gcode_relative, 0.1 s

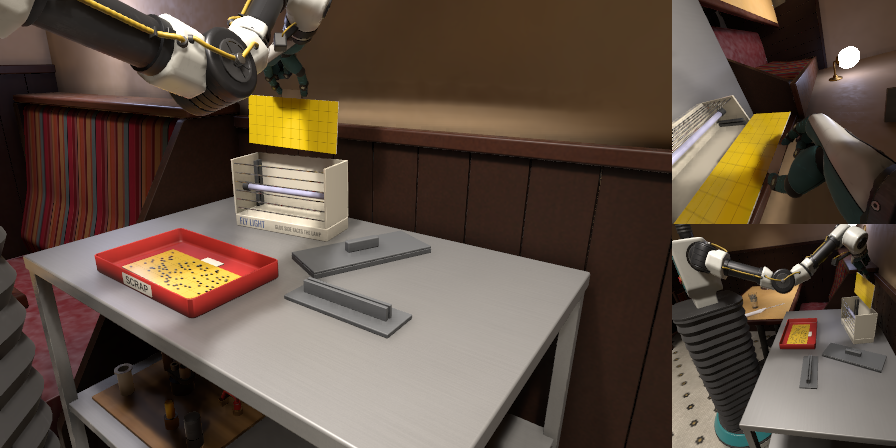R 641 -474 310, 48 -25 -84, 53 84 6, 30, tips 15 15 124, 15 76 126, 6 44 69, -10 41 62, -21 39 56. Base. Camera -442 -494 367, 94 -6 -32, -7 -100 -2

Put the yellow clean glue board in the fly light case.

G91 G1 X1.3 Y-1.7 Z-1.4 A0.2 B0.1 C0.0 S15.5
